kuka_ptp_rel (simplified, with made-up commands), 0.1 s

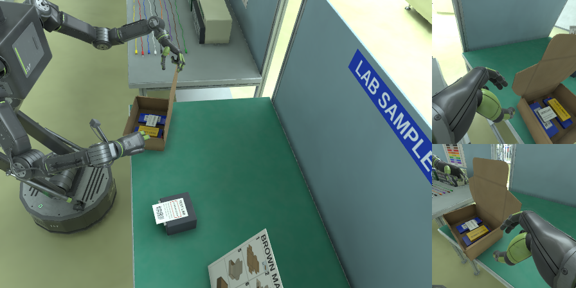R joints 32 31 -2 86 80 -85 -9, 522 -224 167, -16 58 -80, 86 47 17, 50, tips 15 15 125, 24 80 125, 6 80 125, -10 40 66, -21 39 59. L joints 40 30 -8 78 72 -74 14, 597 221 181, -5 -72 -70, -99 10 -3, 50, tips 15 -14 124, 24 -78 125, 6 -79 125, -10 -40 66, -22 -39 60. Torso joints 435. Base. Camera 795 -986 1117, 3 64 -77, 99 6 10

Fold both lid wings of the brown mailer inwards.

R: PTP_REL {A1 1.25, A2 -1.11, A3 0.06, A4 -2.64, A5 -2.04, A6 2.47, A7 4.03}
R: GRIP(46.0)
R: SET_thumb({thumb_x 0.1, thumb_y -1.7, thumb_z 0.0})
R: SET_ring({ring_x 0.0, ring_y -0.8, ring_z 1.0})
R: SET_little({little_x 0.9, little_y 0.2, little_z 1.0})
L: PTP_REL {A1 0.27, A2 -0.46, A3 -0.11, A4 -0.83, A5 -0.45, A6 0.70, A7 0.55}
L: GRIP(46.9)
L: SET_thumb({thumb_x 0.0, thumb_y 1.7, thumb_z 0.1})
L: SET_index({index_x 0.0, index_y -1.4, index_z 0.1})
L: SET_middle({middle_x 0.0, middle_y -2.5, middle_z 0.0})
